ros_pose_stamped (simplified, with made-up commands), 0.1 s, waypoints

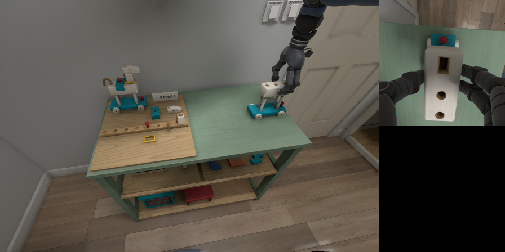R 782 -433 161, 0 0 -100, -99 -15 0, 50, tips 0 -36 176, 15 37 178, -15 36 178. Camera 136 -8 590, 68 -1 -73, -2 -100 0
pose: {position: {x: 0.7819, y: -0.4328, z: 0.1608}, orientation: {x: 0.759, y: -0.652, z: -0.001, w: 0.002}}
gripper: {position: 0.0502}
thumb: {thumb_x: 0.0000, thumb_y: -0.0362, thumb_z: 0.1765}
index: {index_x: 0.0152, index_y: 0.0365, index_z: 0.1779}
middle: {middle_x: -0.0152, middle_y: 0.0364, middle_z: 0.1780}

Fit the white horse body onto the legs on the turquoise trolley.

pose: {position: {x: 0.7820, y: -0.4326, z: 0.1508}, orientation: {x: 0.758, y: -0.652, z: 0.000, w: 0.003}}
gripper: {position: 0.0355}
thumb: {thumb_x: 0.0000, thumb_y: -0.0160, thumb_z: 0.1708}
index: {index_x: 0.0152, index_y: 0.0209, index_z: 0.1742}
middle: {middle_x: -0.0152, middle_y: 0.0207, middle_z: 0.1742}
